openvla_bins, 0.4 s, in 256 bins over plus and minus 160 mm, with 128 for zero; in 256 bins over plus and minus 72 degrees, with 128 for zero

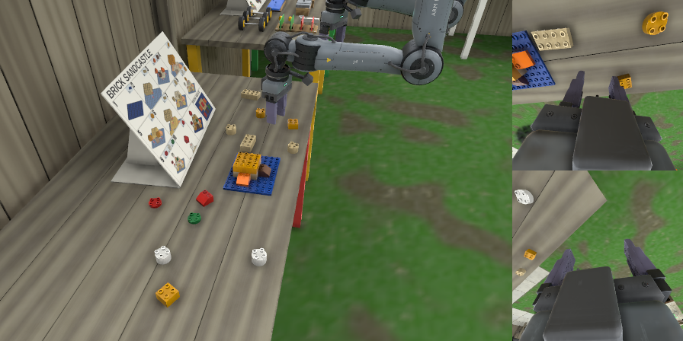R 262 -432 1342, 0 79 62, 67 -46 59, 94. L 60 -167 1163, 0 79 62, 51 -53 68, 48. Base. Camera 660, 0 -79 -62

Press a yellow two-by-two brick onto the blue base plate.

128 128 128 128 128 128 255 170 118 166 128 94 101 129 128 128 128
